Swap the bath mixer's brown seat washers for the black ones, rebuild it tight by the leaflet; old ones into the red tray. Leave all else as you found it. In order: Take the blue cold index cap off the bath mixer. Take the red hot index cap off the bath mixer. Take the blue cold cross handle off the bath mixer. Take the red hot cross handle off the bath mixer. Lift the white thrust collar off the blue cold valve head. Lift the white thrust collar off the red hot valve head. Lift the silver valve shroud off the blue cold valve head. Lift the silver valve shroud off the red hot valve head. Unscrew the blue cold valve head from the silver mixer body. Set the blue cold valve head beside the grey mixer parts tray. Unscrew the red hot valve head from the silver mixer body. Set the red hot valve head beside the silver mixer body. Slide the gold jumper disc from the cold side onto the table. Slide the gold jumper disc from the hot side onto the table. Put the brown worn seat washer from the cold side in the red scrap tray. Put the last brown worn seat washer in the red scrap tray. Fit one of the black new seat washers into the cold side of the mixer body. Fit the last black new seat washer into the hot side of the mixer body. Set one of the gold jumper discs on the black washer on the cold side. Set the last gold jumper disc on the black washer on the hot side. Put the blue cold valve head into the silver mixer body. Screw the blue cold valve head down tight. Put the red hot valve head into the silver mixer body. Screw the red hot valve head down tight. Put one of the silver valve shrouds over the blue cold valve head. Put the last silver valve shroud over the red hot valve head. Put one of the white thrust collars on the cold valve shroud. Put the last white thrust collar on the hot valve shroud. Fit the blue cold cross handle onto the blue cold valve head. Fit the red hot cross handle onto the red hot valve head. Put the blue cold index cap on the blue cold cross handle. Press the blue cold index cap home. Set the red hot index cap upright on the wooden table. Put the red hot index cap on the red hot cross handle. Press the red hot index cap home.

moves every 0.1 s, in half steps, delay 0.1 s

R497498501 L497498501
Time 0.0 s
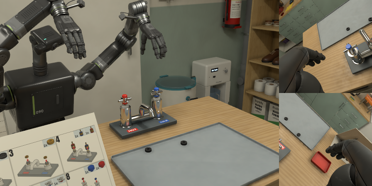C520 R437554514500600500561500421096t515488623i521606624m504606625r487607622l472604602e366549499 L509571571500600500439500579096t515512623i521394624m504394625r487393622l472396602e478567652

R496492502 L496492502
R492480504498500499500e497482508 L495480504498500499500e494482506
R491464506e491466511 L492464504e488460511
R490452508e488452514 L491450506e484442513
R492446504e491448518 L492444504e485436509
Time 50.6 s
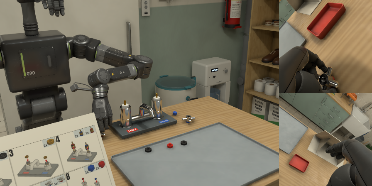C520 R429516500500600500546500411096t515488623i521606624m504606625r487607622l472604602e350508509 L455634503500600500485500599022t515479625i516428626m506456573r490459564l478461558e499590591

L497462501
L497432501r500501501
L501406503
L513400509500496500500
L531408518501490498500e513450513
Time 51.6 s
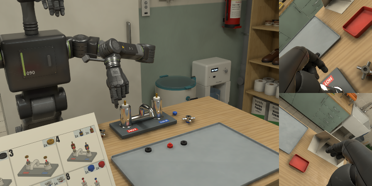C520 R429516500500600500546500411096t515488623i521606624m504606625r487607622l472604602e350508508 L474605514500600500467500594022t515479625i516428626m506457574r490460566l478461560e504576602

L603484555500472500500
L604484556501470498500
L601486557501470498500
L596486554501472498500
L588488548500474500500
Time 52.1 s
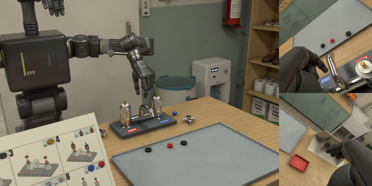C520 R429515500500600500546500411096t515488623i521606624m504606625r487607622l472604602e350508508 L503602530500600500442500581022t515479625i516428626m506457574r490460566l478461560e503571626

L567490537500480500500
L544492524500486500500
L518494512
L505496503
hold
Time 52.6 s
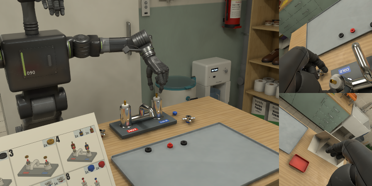C520 R429515500500600500546500411096t515488623i521606624m504606625r487607622l472604602e350508508 L514600536500600500433500575022t515479625i516428626m506457574r490460566l478461560e502570631

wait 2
Li499498500
Lt500507501i499490501
Lt499519501i499478501
Lt500528499i500474499
Lt500525497i501479497
Li501489497
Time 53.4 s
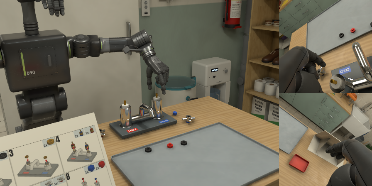C520 R429515500500600500546500411096t515488623i521606624m504606625r487607622l472604602e350508508 L514600536500600500434500575051t515497626i514405627m506457574r490460566l478461560e502570631

hold
hold
hold
L497500501t500491502i500504501
Lt500486502i500509501
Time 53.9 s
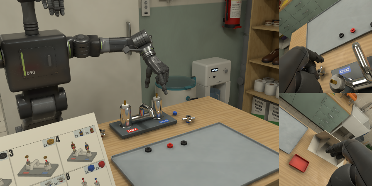C520 R429515500500600500546500411096t515488623i521606624m504606625r487607622l472604602e350508508 L514600536500600500434500575070t515512623i515398625m506457574r490460566l478461560e502570631

L497504501501500498500t500485499i499510500
L497506501t500489495i500505499
L497508501t500491489i500502497
L497506501t501489484i500506489
L497504501t501490487i501511482
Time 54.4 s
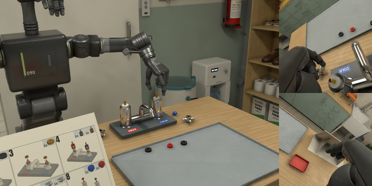C520 R429515500500600500546500411096t515488623i521606624m504606625r487607622l472604602e350508508 L514602536500600500434500575041t515490617i515411625m506457574r490460566l478461560e502570632

L497502501t501488493i501510485
Lt500494498i501509493
Lt500496499i500503498
Li500505499
Li500504500
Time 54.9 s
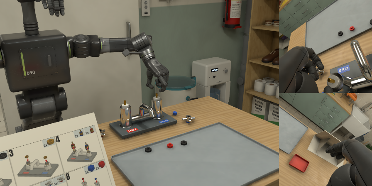C520 R429515500500600500546500411096t515488623i521606624m504606625r487607622l472604602e350508508 L514603536500600500434500575022t516478606i516426608m506457574r490460566l478461560e502570632

hold
L498498499t500501500i500502500
L500508500t501498499i501504498m500500498r500500498l501500498
L501520503t500501500i500500499m500500501r501500500l501500500
L502534504500498500500t500499500i500499500m500500501r500500501
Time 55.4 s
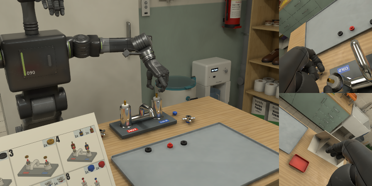C520 R429515500500600500546500411096t515488623i521606624m504606625r487607622l472604602e350508508 L514605536500600500434500575017t517476606i517432607m506457573r490460565l479461559e502570632

L501542503t500500501r500500501l500500501
L499538502
L497526501t500498500i500502500
L498510499t501495500i501504501
Li501504501
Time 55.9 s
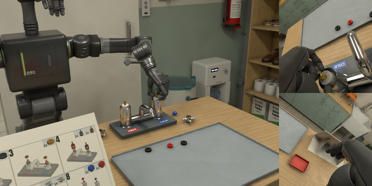C520 R429515500500600500546500411096t515488623i521606624m504606625r487607622l472604602e350508508 L515613536500600500433500574016t517475606i517431607m506457574r490460566l479461560e501571634

L497500501i500504501
Lt500501500i500501500
L497502501500498500500t500499498i500503498m500500498r500500498l500500498
Lt500497498i501504498m500500497r500500497l501500497
Li500503499m500500497r500500497
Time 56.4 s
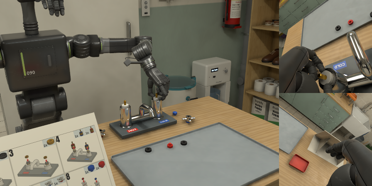C520 R429515500500600500546500411096t515488623i521606624m504606625r487607622l472604602e350508508 L515613536501600500432501574013t517473606i518434607m506457573r490460565l479461558e501571634

L496498499t500496499i501504499m500500497r500500497l501499497
L496492499m500500497r500500497
L497486501m500500497r500500497l500500498
L497472501i500505499m500500497r500500497l500500498
L497462501
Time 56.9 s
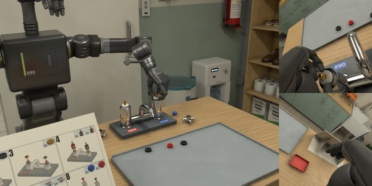C520 R429516500500600500546500411096t515488623i521606624m504606625r487607622l472604602e350508508 L515612537500600500432500574012t517472606i518434607m506456568r490460560l479460554e501571633

L498460499m500500497r500499497l500499498
L497468501
L497480501m500500497l500499498
hold
Lm500499498r500499499l500499499
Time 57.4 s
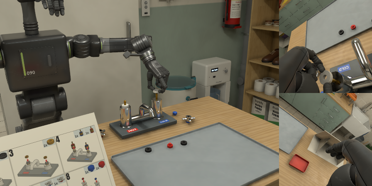C520 R429515500500600500546500411096t515488623i521606624m504606625r487607622l472604602e350508508 L515605537500600500432500574012t518472606i517434608m506456564r490459557l478459551e502570633

hold
hold
L506490502r499498499
L518488505500498500500
L543504511500494500500
L566528517500490500500
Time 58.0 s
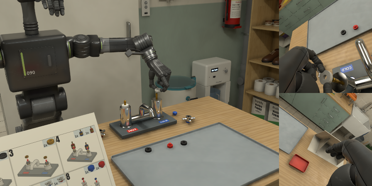C520 R429515500500600500546500411096t515488623i521606624m504606625r487607622l472604602e350508508 L517604537500600500432500573012t518472606i517434608m506455562r490457556l478458551e502570633

L585546520500486500500
L591556521500484500500
L596558522500484500500
L593560523498486499500e501502498
L585570520499486497500
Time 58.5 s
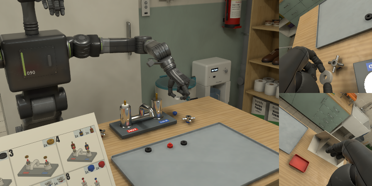C520 R429515500500600500546500411096t515488623i521606624m504606625r487607622l472604602e350508508 L540617543499600500423499564012t518472606i517434608m506455562r490457556l478458551e501571635

L573580517499488497500
L546582511500492500500
L523572508
L506550502
L497530501499500497500t500498499i501504498
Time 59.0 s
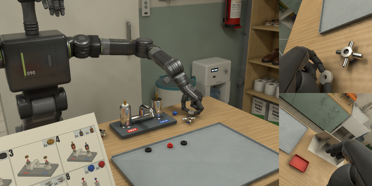C520 R429515500500600500546500411096t515488623i521606624m504606625r487607622l472604602e350508508 L554637546499600500419499558012t518472606i517434608m506455562r490457556l478458551e502575631

Lt500499500i500501500
L497502501500498500500t500501500i500499501
L497502501t500502500i500499501
Lt500502500i500498501
Lt499503500i499497501
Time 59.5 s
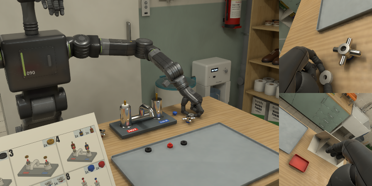C520 R428515500500600500546500411096t515488623i521606624m504606625r487607622l472604602e350508508 L554639546500600499418500557014t518474606i518434607m506455562r490457556l478458551e502576631

Lt499503500i499496501
Li499495501
Lt500502500i499495501
Li499495501
Li499496502
L497502501501498498500i499496502
Lt500501501i500498502m500501511r500503510l501503509
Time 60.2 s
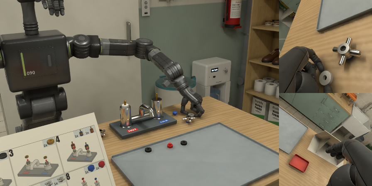C520 R429515500500600500546500411096t515488623i521606624m504606625r487607622l472604602e350508508 L554639546500600499418500557019t517477606i517430606m506455562r490457556l478458551e502576631

L497494501t500498500i500501500l501503508
L499480502t500495499i500504499m500500505r500501504l501501504
L500452500t500494499i500506499m500500497r500500497l501500497
L498420499t500501501i500498501m500500502r500500502l500500502
L493400500r500501503l500500502
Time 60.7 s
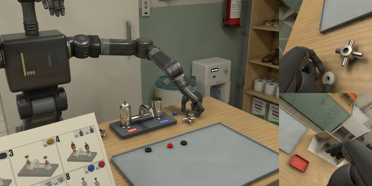C520 R429516500500600500546500411096t515488623i521606624m504606625r487607622l472604602e350508508 L555635546500600500418500557013t517473605i518434606m506456570r490459562l479461557e502575631

L489392498500502500500r500500502l500500503
L477398492500506500500r500500501
L455416485502510501500
L430440476502514501500
L409464467500520500500
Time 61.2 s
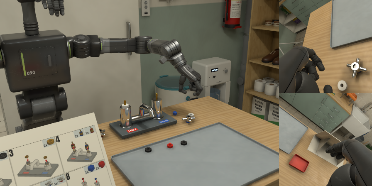C520 R429515500500600500546500411096t515488623i521606624m504606625r487607622l472604602e350508508 L550611544500600500420500560018t517476606i517430607m506457574r490460566l479461559e502571633

L395476463500522500500
L391482462499524502500e503494492
L391484462499524502500
L391484462499524502500
L393484463502524501500
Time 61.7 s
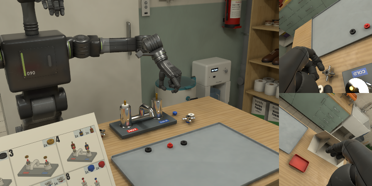C520 R429516500500600500546500411096t515488623i521606624m504606625r487607622l472604602e350508508 L524605535500600499433501574018t517476606i517430607m506457574r490460566l479461560e502570631

L394484461502524501500
L392484460500522500500
L392484460500522500500
L395488463500522500500
L404492468499522502500
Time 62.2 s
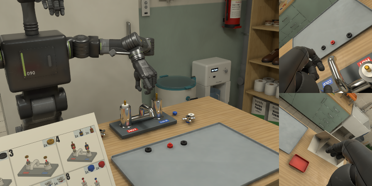C520 R429515500500600500546500411096t515488623i521606624m504606625r487607622l472604602e350508508 L497601524501600500449500586018t517476606i517430607m506457574r490460566l479461560e504572620

L421500475499518502500e500502457
L451512484502510501500
L476514494
L491508499500502500500
hold
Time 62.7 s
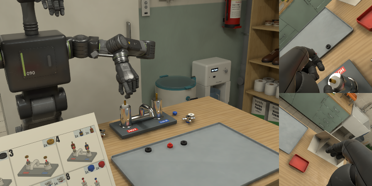C520 R429516500500600500546500411096t515488623i521606624m504606625r487607622l472604602e350508508 L481603518500600501460499592018t517476606i517430607m506457574r490460566l479461560e504574610

hold
hold
L499510502
L502522501
L502538501
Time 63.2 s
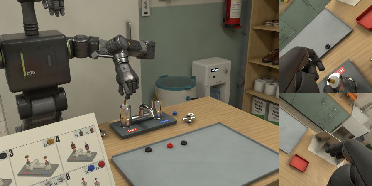C520 R429515500500600500546500411096t515488623i521606624m504606625r487607622l472604602e350508508 L481604518500600500461500592018t517476606i517430607m506457574r490460566l479461560e504574610

L500544500
L497538501
L497522501t500497500i500503500
L496510502500498500500t500495500i500505500
hold
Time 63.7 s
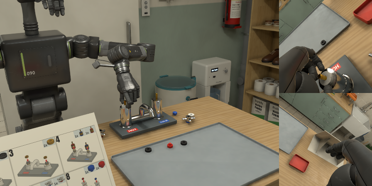C520 R429516500500600500546500411096t515488623i521606624m504606625r487607622l472604602e350508508 L482613518500600500461500592017t517476606i517430608m506457574r490460566l479461560e504577612

L499500502500498500500i500504501
Lt500502500i500501500
Lt500499499i500503499m500500498r500499498l500499498
Lt501497498i501503498m500500497r500500497l501500497
Lm500500497r500500497l501500497
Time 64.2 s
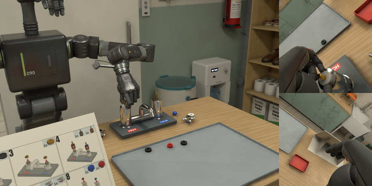C520 R429516500500600500546500411096t515488623i521606624m504606625r487607622l472604602e350508508 L482613518500600500460500592013t517474606i517434607m506457573r490460565l479461559e504577612

L496498502t500496499i500504499m500500497r500500497l501500497
L496492502t500498500i500502500m500500497r500500497
L497484501t500499500m500500497r500499498l500499498
L498472499
L497462501
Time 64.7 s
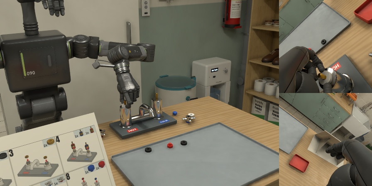C520 R429516500500600500546500411096t515488623i521606624m504606625r487607622l472604602e350508508 L482612518500600500460500591012t517472606i517434607m506456568r490460560l479460555e504577612

L497462501
L497468501
L497480501
L497490501
hold
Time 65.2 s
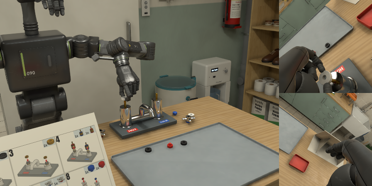C520 R429515500500600500546500411096t515488623i521606624m504606625r487607622l472604602e350508508 L482605518500600500460500592012t517472606i517434607m506456567r490459560l479460554e504575611

hold
hold
L491492496500502500500
L482488491500504500500
L465498477500510500500
L448516466500514500500
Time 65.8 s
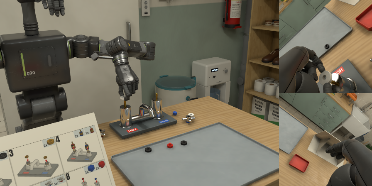C520 R429515500500600500546500411096t515488623i521606624m504606625r487607622l472604602e350508508 L480604517500600500461500592012t517472606i517434607m506456567r490459560l479460554e504575609

L431534455500520500500e491516441
L422544447498522499500
L419548445498524499500
L420550447500524500500
L420550447500522500500
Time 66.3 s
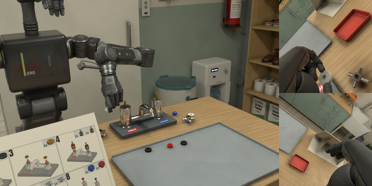C520 R429516499500600500546500411096t515488623i521606624m504606625r487607622l472604602e350508508 L464613505500600500477500597012t517472606i517434607m506456567r490459560l479460554e502580593

L421554448498522499500
L433566456497520501500t500498499i501503499e471534450
L446574465497516501500i501504499r500499499
L465572480t500497499m500499498r500499498l500499499
L482560491500504500500i500504499l500499498
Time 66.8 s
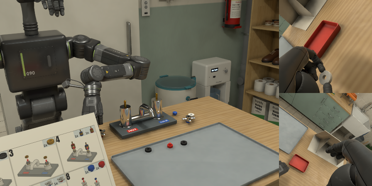C520 R429516499500600500546500411096t515488623i521606624m504606625r487607622l472604602e350508509 L446629492500600500496500600012t517472606i518434607m506456567r490459560l479460554e495589579

L494542498m500499498r500499498
L497524501t500498499i500502499m500500499
L499510502t500499500i501501500m500500501r500500501l500500501
L499502502498498499500t500501500i501500500
Lt500502500i500499500
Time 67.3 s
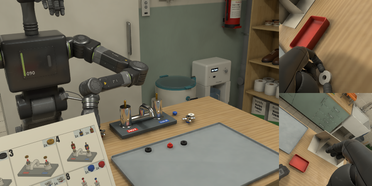C520 R429515500500600500546500411096t515488623i521606624m504606625r487607622l472604602e350508509 L444639491500600500498500600012t517472606i518434607m506455565r490458558l478459553e492594578

L497502501t500503500i500498500
Li499497500
Lt499503501i499496501
hold
Lt500503501i500497501
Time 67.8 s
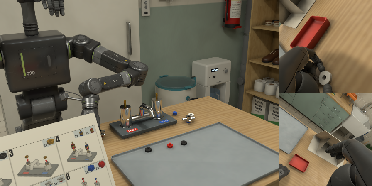C520 R429516500500600500546500411096t515488623i521606624m504606625r487607622l472604602e350508509 L444639491500600499497501600016t517475606i517432607m506455566r490458559l478459553e492595578

Lt500503501i500497501
L499500502500498500500
Lt500503501
L499496502
L498484503
L498460503t501500500i499500500m500501508r500502507l501502506
